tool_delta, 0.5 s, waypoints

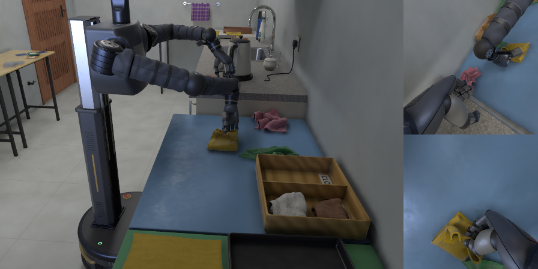R 117 626 1329, -13 43 -89, 6 90 42, 3, tips 14 35 125, 21 52 126, 4 54 125, -13 49 122, -28 51 109. L 114 457 1634, -1 100 0, -78 -1 62, 36, tips 14 -21 124, 21 -72 125, 4 -72 125, -13 -73 122, -28 -75 109. Base. Camera 670, 1 43 90, 100 -2 0

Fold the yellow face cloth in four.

R499499499499500501516t501495499i500512499m500509501r500514500l500514500 L500500500500500501501t500500500i500500500m500500500r500500500l500500500 B500500499
